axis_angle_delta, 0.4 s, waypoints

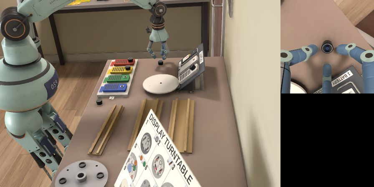R 568 278 51, -1 0 -100, 97 25 -1, 41, tips 0 -28 146, 24 14 146, -25 14 146. Base. Camera 728 -1278 803, -15 84 -53, 99 12 -10

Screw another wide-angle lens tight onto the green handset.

position: 0.0 0.0 -1.6; rotation: 0.01 -0.03 1.00 13.6; gripper: 4.1; thumb: 0.0 0.0 -0.1; index: 0.0 0.0 0.0; middle: 0.0 0.0 0.0
base: 0.0 0.0 0.0
